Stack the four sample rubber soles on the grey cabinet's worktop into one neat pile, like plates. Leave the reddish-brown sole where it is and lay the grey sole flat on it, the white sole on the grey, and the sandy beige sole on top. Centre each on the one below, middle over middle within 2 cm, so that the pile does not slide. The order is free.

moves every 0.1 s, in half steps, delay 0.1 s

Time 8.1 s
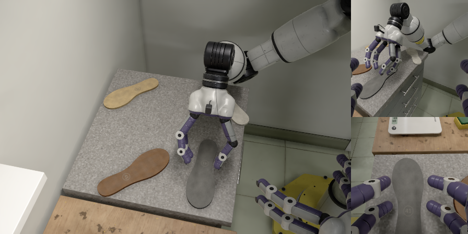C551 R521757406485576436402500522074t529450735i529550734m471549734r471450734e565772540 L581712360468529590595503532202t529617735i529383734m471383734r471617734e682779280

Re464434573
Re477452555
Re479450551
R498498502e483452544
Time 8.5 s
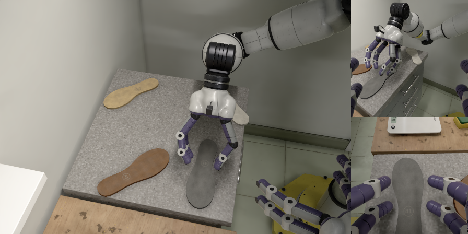C551 R520757406485576437403499523074t529450735i529550734m471549734r471450734e559759553 L581712360468529590595503532202t529617735i529383734m471383734r471617734e682779280

Re491472528
hold
hold
hold
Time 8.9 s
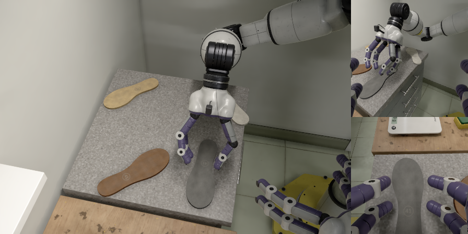C551 R520756406486575436402500522074t529450735i529550734m471549734r471450734e557756557 L581712360468529590595503532202t529617735i529383734m471383734r471617734e682779280

hold
R500502500
R498518496496500500500
R498532492494500502500
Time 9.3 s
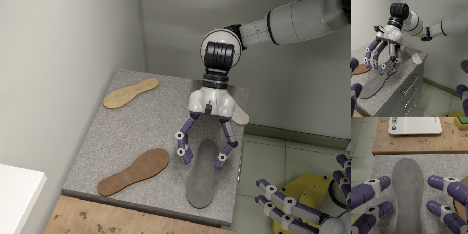C551 R520757406486575435402500522074t529450735i529550734m471549734r471450734e558757557 L581712360468529590595503532202t529617735i529383734m471383734r471617734e682779279

R498538494
R498532496
R500528498498500500500
R500520500
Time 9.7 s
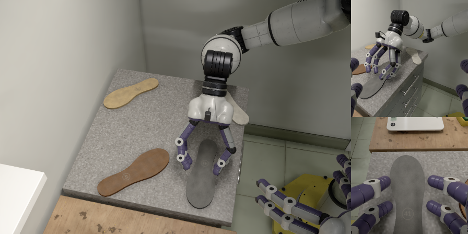C551 R520765404485573434402500521074t529450735i529550734m471549734r471450734e561761559 L581712360468529590595503532202t529617735i529383734m471383734r471617734e682779279

R500510502
hold
R500504500
hold
Rt500506500i500494500m500494500r500506500
R500500500t500512500i500488500m500488500r500512500
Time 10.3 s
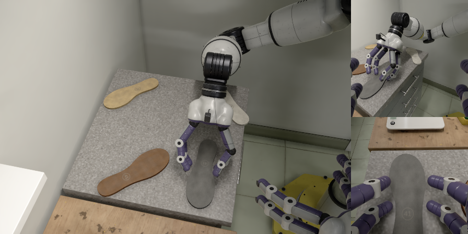C551 R520766405485573433402500521067t529454735i529547734m471547734r471452734e562762559 L581712360468529590595503532202t529617735i529383734m471383734r471617734e682779279

R500496500t500512500i500488500
Rt500512500i500488500m500488500r500512500
R500496500t500512500i500488500m500501500r500498500
Rt500512500i500488500m500502500
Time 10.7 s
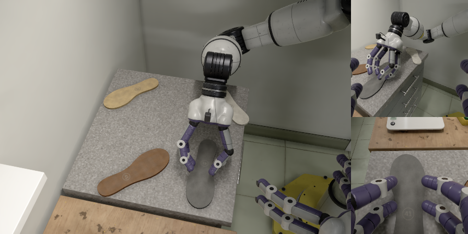C551 R520765405485573433402500522039t529468735i529533735m471538735r471461735e562761559 L581712360468529590595503532202t529617735i529383734m471383734r471617734e682779279

Rt500511500i500488500
Rt500500499i500499499m500494499r500507499
Rt500502499i500496498m500487498r500515498
Rt500502500i500497500m500490500r500510500
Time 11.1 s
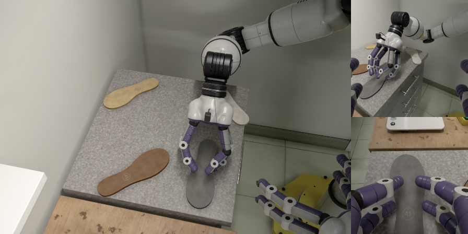C551 R520765405485573433402500521024t529475734i529525734m471536734r471463734e562761559 L581712360468529590595503532202t529617735i529383734m471383734r471617734e682779279

Rt500503501i500497501m500502500r500498500
Rt500502501i500498501m500503500
Rt500502499i500498499m500494498r500506498
Rt500505498i500493497m500488498r500512498
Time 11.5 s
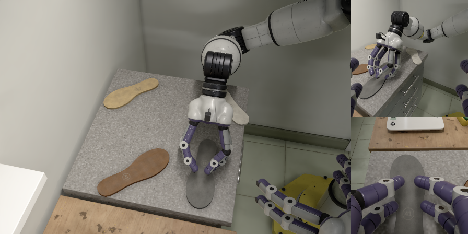C551 R520765405485573433402500521017t529479734i529522734m471536734r471463734e562761559 L581712360468529590595503532202t529617735i529383734m471383734r471617734e682779279

Rt500508496i500489495m500483496r500517496
hold
hold
R500496500t500501500i500498500
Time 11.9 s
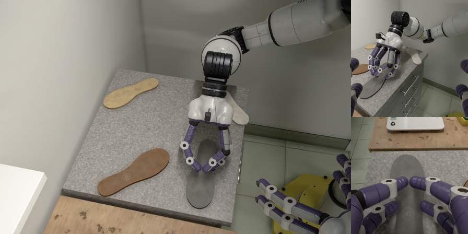C551 R520765405485573433402500521000t529487731i529511730m471534735r471464734e562761559 L581712360468529590595503532202t529617735i529383734m471383734r471617734e682779279

R500486500
R500468500
R500456500
R500450498
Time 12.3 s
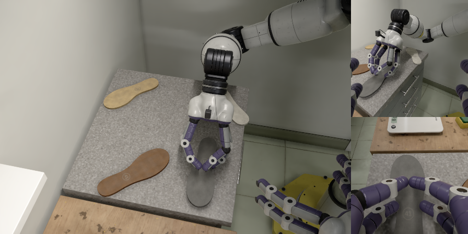C551 R520758405485573433402500522000t529487731i529511730m471534735r471465734e560759558 L581712360468529590595503532202t529617735i529383734m471383734r471617734e682779279

R500454498
R500470500
hold
hold
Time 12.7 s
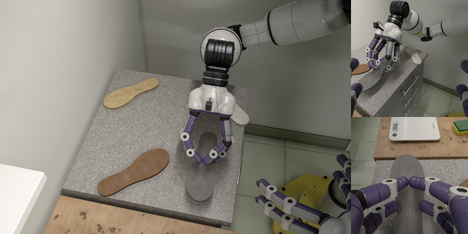C551 R520752405485573434402500522000t529487731i529511730m471534735r471465734e557756556 L581712360468529590595503532202t529617735i529383734m471383734r471617734e682779280

hold
hold
hold
hold
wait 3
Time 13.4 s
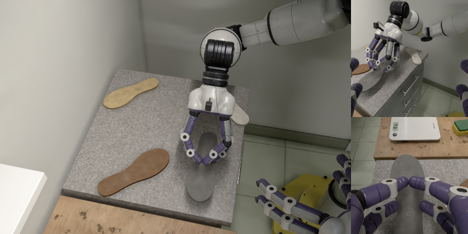C551 R520753405485573433402500521000t529487731i529511730m471534735r471465734e557756556 L581712360468529590595503532202t529617735i529383734m471383734r471617734e682779279

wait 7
R484492498500504500500
R466484499500510500500
R452480499500516500500
R444480499500524500500
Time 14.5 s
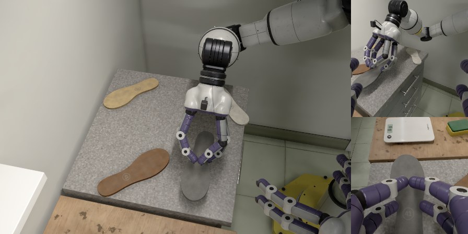C551 R512750405480573435405500530000t529487731i529511730m471534735r471465734e556754554 L581712360468530590595503532202t529617735i529383734m471383734r471617734e682779279

R438482500500530500500
R432486498500536502500
R428488498500538502500
R430490498500540502500
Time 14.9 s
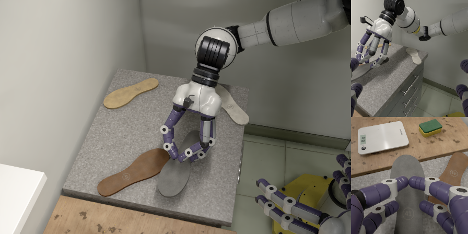C551 R496747405464574443416501554000t529487731i529511730m471534735r471465734e553752548 L581712360469530590595503532202t529617735i529383734m471383734r471617734e682779279

R428494498500540504500e487486464
R430498496500540504500e489486462
R428502496500540504500
R426508496500538504500
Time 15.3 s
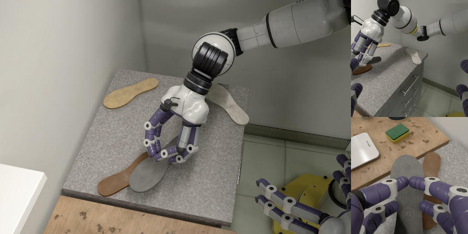C551 R479747405449574456435501576000t529487731i529511730m471534735r471465734e551749539 L581712360469530590595503532202t529617735i529383734m471383734r471617734e682779280

R424520498500536502500
R428530498500532502500
R440540498500524504500e501506476
R458546499500514506500
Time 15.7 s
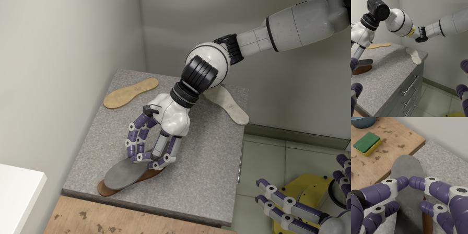C551 R465753405442575466451501587000t529487731i529511730m471534735r471465734e550749529 L581712360469530590595503532202t529617735i529383734m471383734r471617734e682779279

R476542501
R490532500
R498522500
R502516500
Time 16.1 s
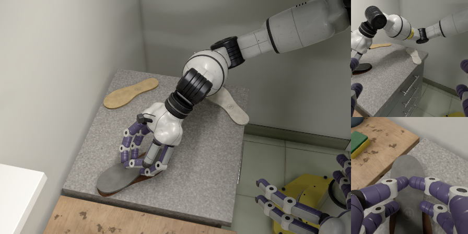C551 R462761405440573468453500588000t529487731i529511730m471534735r471465734e551752530 L581712360468529590595503532202t529617735i529383734m471383734r471617734e682779279

hold
hold
hold
hold
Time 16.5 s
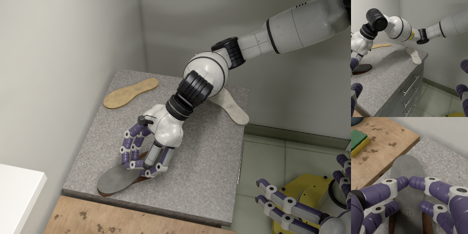C551 R462762405440573468453500588000t529487731i529511730m471534735r471465734e552753530 L581712360468529590595503532202t529617735i529383734m471383734r471617734e682779279

hold
hold
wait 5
R500502500 L493500524t500496500i500504500m500504500r500496500
R500504500t500493501i500507501m500491497r500510497 L487502548t500488500i500512500m500512500r500488500
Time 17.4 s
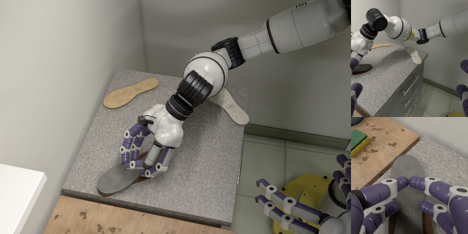C551 R462762405440573468453500588000t529487731i529511730m471534735r471465734e552753530 L581712361468529590595503532202t529616735i529384735m471384735r471616735e681779280

Rt500481503i500525504m500505499r500496499 L480506573498498500500t500488500i500512500m500512500r500488500
Rt500471503i500538504m500517500r500484500 L478508587496498498500t500491500i500511500m500511500r500489500
Rt500471502i500534503m500520500r500481500 L474510597496496498500t500494500i500511500m500511500r500489500e459506533
R500498502t500479501 L473514601496494498500t500495500i500511500m500511500r500489500e459508539
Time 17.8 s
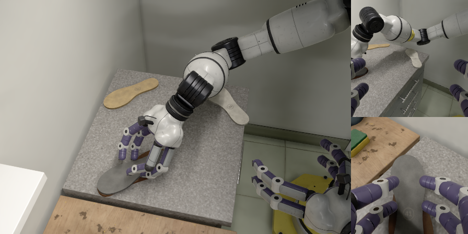C551 R462762405440573468453500588061t529458734i529545734m471547734r471453734e552753530 L576714379468532589594502533176t530602735i529400735m471400735r471600735e673779286

R500480504t500489500m500507500r500494500 L475518601494494498500t500494500i500511500m500511500r500489500e459506539
R498458510m500502500 L476518599494494498500t500493500i500511500m500511500r500489500e459502539
R497444530500502498500 L476520599492494498500t500492500i500511500m500511500r500489500e457502541
R493442550500506498500 L474524597492492498500t500492500i500511500m500511500r500489500
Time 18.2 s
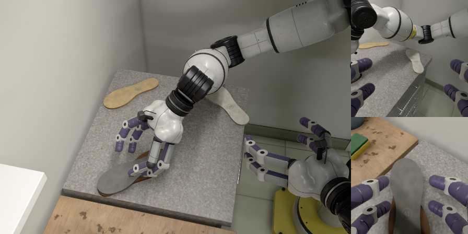C551 R462754408439573468453500588080t529447735i529553735m471553734r471447734e550750531 L570719401466538586593502536153t529593735i529414735m471414735r471586735e663779294

R490446576500512498500e489474536 L475526601492492496500t500491500i500511500m500511500r500489500
R488456592502516496500e491476546 L476526599492492496500t500491500i500512500m500512500r500488500
R487466602502518496500e495482550 L474528597492492496500t500491500i500512500m500512500r500488500
R487478604502520496500e501488550 L474530597490492496500t500491500i500512500m500512500r500488500
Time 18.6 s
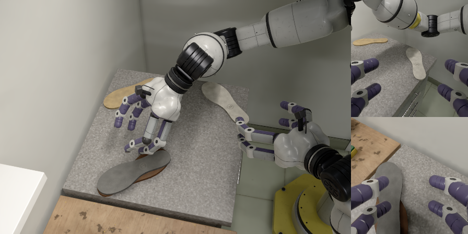C551 R460744427437574475463500593080t529447735i529553735m471553734r471447734e549745541 L565725423463545581591501541127t529581735i529429735m471429735r471571735e653778305

R485486608502520496500e503490552 L476534599490492496500t500491500i500512500m500512500r500488500
R485490608502520496500e503488552 L476534597490492496500t500490500i500512500m500512500r500488500
R485494608502520496500e507494554 L476536597490492496500t500490500i500510500m500510500r500490500
R485496608502520496500e509492554 L474536595490492496500t500489500i500505500m500505500r500495500
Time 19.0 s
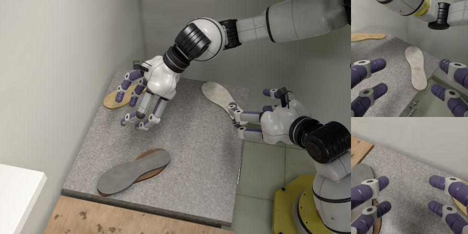C551 R457741451436575484477501597080t529447735i529553735m471553734r471447734e551744554 L559733444461553575589501546101t529569735i529443735m471443735r471557735e642776318

R487498610504520496500e511494556 L474540595490490494500t500489500i500504500m500504500r500497500
R487500608504518496500e511492556 L476542595492490494500t500488500i500502500m500502500r500498500
R485502608502516496500e516492560 L476546591492492496500t500499499i500506499m500506499r500494499
R485502608502514496500e520494562 L476548589492492496500t500496500i500501500m500501500r500499500
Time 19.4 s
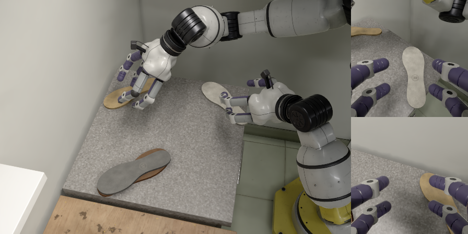C551 R454741476436577493490501600080t529447735i529553735m471553734r471447734e554743567 L554743464459560569586500551084t529556735i529447735m471447735r471553735e634773334

R488502600502512498500e519492558 L480546581494494496500
R488502588502510498500e519492556 L482548566494494498500t500496500
R490500574e517492548 L485544548
R493500554502504500500e515494536 L491536532500498500500i500499500m500499500
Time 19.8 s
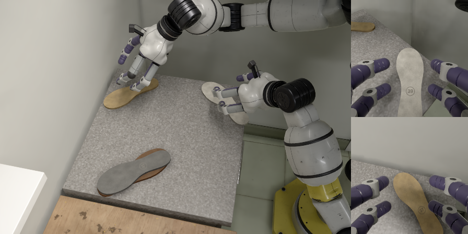C551 R452742498437578497496501600080t529447735i529553735m471553734r471447734e559742580 L549755479459565564584500554081t529554735i529447735m471447735r471553735e631773345

R497498528 L494522514
hold
hold
hold
